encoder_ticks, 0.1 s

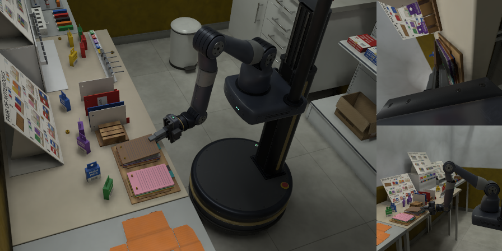R joints -19 68 104 4 -74 91, 601 172 44, 96 26 -12, -12 -1 -99, 4. Torso joints 507. Base. Camera 961 1247 1182, -31 -66 -68, -93 37 7
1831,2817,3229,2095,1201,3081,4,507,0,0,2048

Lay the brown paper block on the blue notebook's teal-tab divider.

1830,2817,3229,2095,1202,3086,19,507,0,0,2048
